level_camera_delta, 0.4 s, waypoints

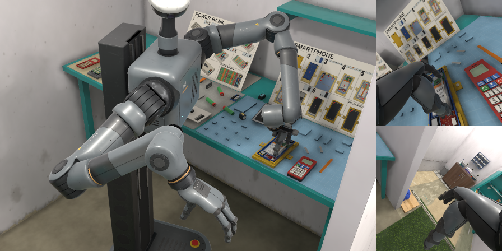R 60 772 711, 0 100 0, 95 0 -32, 96, tips 17 -13 122, 29 106 123, 6 107 125, -18 107 121. L 374 982 1296, 1 100 2, -53 2 -85, 51, tips 16 0 124, 28 -91 125, 6 -45 64, -13 -42 56. Base. Camera 1026, 1 57 82, 100 -2 0

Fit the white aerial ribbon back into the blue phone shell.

R500500500t500500500i500500500m500500500r500500500 L499505500499499501485t501486501i499515500m500500500r500500500 B500500500
